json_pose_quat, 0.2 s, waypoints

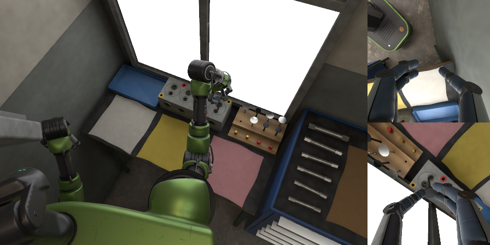R 573 -373 225, 0 -1 -100, -26 97 -1, 16, tips 0 -16 145, 12 16 146, -12 19 147. L 469 268 164, 0 0 -100, 76 64 0, 40, tips 0 29 146, 12 -28 147, -12 -28 147. Base. Camera -28 -263 1247, 44 4 -90, -6 -100 -7
{"right": {"position": [0.573, -0.373, 0.225], "rotation": [0.001, -0.129, 0.992, -0.003], "gripper": 0.016, "thumb": [0.000, -0.016, 0.145], "index": [0.012, 0.016, 0.146], "middle": [-0.012, 0.019, 0.147]}, "left": {"position": [0.469, 0.268, 0.164], "rotation": [0.000, 0.421, 0.907, 0.000], "gripper": 0.040, "thumb": [0.000, 0.029, 0.146], "index": [0.012, -0.028, 0.147], "middle": [-0.012, -0.028, 0.147]}, "base": [0.000, 0.000, 0.000]}

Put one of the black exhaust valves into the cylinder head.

{"right": {"position": [0.575, -0.368, 0.225], "rotation": [0.002, -0.124, 0.992, 0.000], "gripper": 0.001, "thumb": [0.000, -0.003, 0.140], "index": [0.012, 0.006, 0.142], "middle": [-0.012, 0.006, 0.143]}, "left": {"position": [0.468, 0.268, 0.164], "rotation": [0.000, 0.422, 0.907, 0.002]}, "base": [0.000, 0.000, 0.001]}
